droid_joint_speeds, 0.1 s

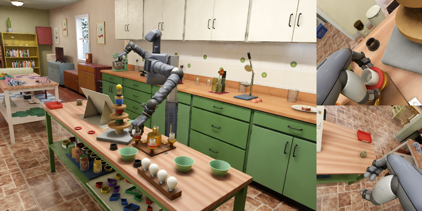R joints 103 65 -70 131 -95 88 -126, 429 -210 443, 0 0 -100, 98 21 0, 25, tips 15 27 125, 24 66 125, 6 67 125, -10 41 66, -22 39 59. L joints 95 135 -128 84 116 -21 -34, 89 724 81, 0 -2 -100, -80 -60 1, 48, tips 15 -15 124, 24 -78 125, 6 -78 125, -10 -42 56, -22 -42 51. Torso joints 746. Base. Camera -164 2148 663, 8 -96 -26, -100 -9 3

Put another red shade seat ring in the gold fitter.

[0.00, 0.00, 0.00, 0.00, 0.00, 0.00, 0.00, 0.75, 0.000, 0.000, 0.000, 0.000, 0.000, 0.000, 0.000, 0.000, 0.000, 0.000, 0.000, 0.000, 0.000, 0.000, 0.000, 0.08, -0.01, -0.07, -0.05, -0.01, 0.01, -0.03, 0.65, 0.000, 0.000, 0.000, 0.000, 0.000, 0.000, 0.000, 0.000, 0.000, 0.000, 0.000, 0.000, 0.000, 0.000, 0.000, 0.000, 0.000, 0.000, 0.00]
